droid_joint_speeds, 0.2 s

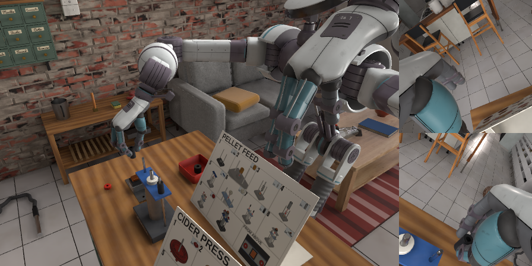R joints 116 35 -86 100 -121 77 -115, 805 -46 268, 1 0 -100, 100 6 1, 9, tips 22 44 153, 34 75 155, 8 73 154. L joints 122 67 -53 92 73 -103 28, 679 524 576, 0 0 -100, -98 -19 0, 119, tips 21 14 152, 30 -130 154, 6 -130 154. Torso joints 477. Base. Camera 989 773 793, -40 -76 -51, -87 48 -3

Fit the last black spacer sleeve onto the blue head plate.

[0.10, -0.09, 0.06, 0.08, 0.08, 0.18, 0.11, 1.00, 0.000, 0.000, 0.000, 0.000, 0.000, 0.000, 0.000, 0.000, 0.000, 0.00, 0.00, 0.00, 0.00, 0.00, 0.00, 0.00, 0.00, 0.000, 0.000, 0.000, 0.000, 0.000, 0.000, 0.000, 0.000, 0.000, 0.000, 0.000, 0.000, 0.00]
